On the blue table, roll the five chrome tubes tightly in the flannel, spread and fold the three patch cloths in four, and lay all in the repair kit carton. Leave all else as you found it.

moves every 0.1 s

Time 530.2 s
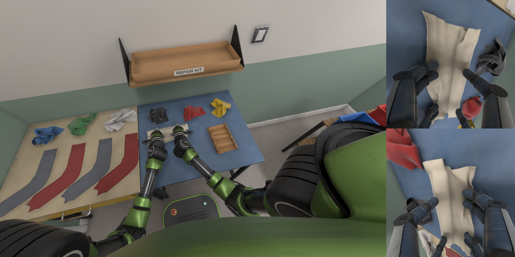C558 R477698364487584553519555419045t500468645i512530647m488530647e550657260 L448699356487584553480446582045t500532646i512470646m488470646e444657228

hold
hold
hold
R500499499t500504500i500497501m500497500 L500497501499500499500t500504500i500495501m500494500
R501498498t500512500i500489501m500488500 L500494502497500499500t500508500i500490501m500489500
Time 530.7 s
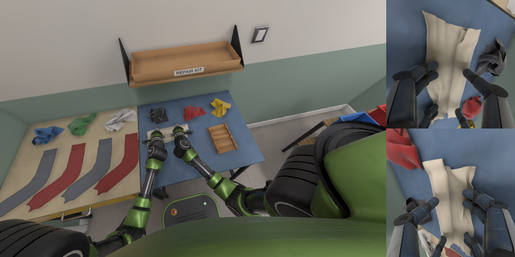C558 R477698364487584553519555419042t500470645i512530646m488529647e550657259 L448699356488584552480446582048t500533646i512468647m488468646e444657227

R501497497t500512500 L499490506494499499500t500507500i500489500m500488500
R502496496t500511500i500488500m500489500 L499488508492500498500i500494500m500495500
R502496495t500507498i500494498m500495498 L499487511489500497500i500499500
R503496495t500503500i500497500m500497500 L498487513487500497500i500501500m500502500
R502498496498500499500t500506498i500495499m500495499 L499490515485500497500
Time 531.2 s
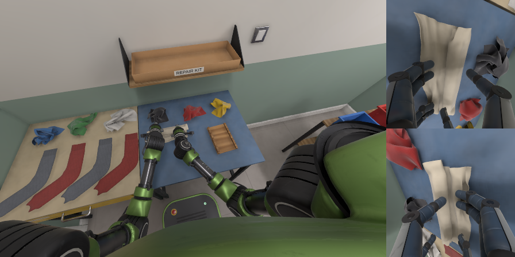C558 R478697362487584553519555419017t500483645i512517646m488517646e551657258 L447694360490591541478458588061t500539646i512461647m488460647e446657236

R502499498495500499500t500513495i500489497m500489497 L499493515484501496500
R502500499493500498500t500501500i500498500m500499500 L499495515483501496500m500501500
R502500499492500498500t500495502i500502501 L499496514483501496500i500501500
R501500499492500498500m500505502 L500497513483501496500
R501501499491500498500 L499498510484501496500
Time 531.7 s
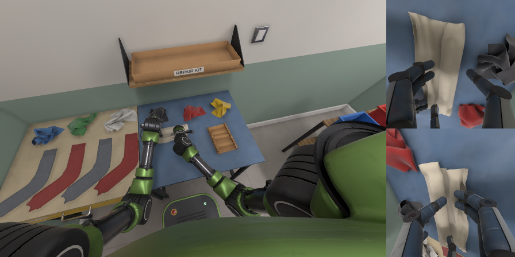C558 R479698361490589544521545413014t500484645i512515646m488515646e550657260 L447693366496599515478485596060t500539646i512462647m488462647e447654254

R501502500489500497500 L499502507486501497500
R500502501487500497500 L499506505489501498500
R499503501486500497500 L499512503492500498500
R499503502486499497500 L499515502494500498500
R499504502490500497500 L499516500496500499500
